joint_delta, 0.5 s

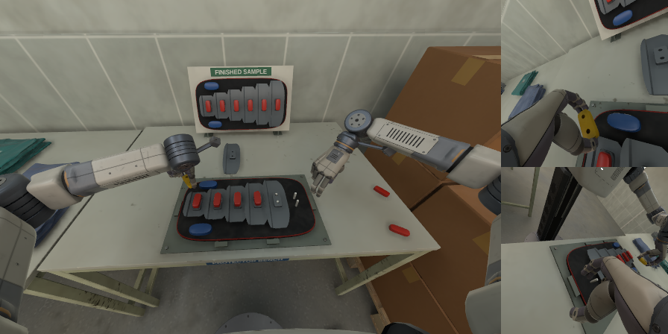R joints 87 58 -92 87 125 -89 -97, 483 -285 89, 0 0 -100, -57 82 0, 67, tips 15 6 125, 24 87 126, 6 87 125, -10 41 66, -22 39 59. L joints 78 41 -83 113 46 -103 103, 549 187 90, 0 0 -100, -80 -61 0, 55, tips 15 -11 125, 24 -80 125, 7 -80 125, -10 -42 56, -22 -41 52. Torso joints 623. Base. Head -4 44. Camera 132 -6 538, 72 -5 -69, -7 -100 0

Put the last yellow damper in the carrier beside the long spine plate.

R510600484483511568576501t500500500i500500500m500500500r500500500l501500499 L503336484485496476510485t501484499i499508500m500508499r500500499l501501501 B500500500 E501500
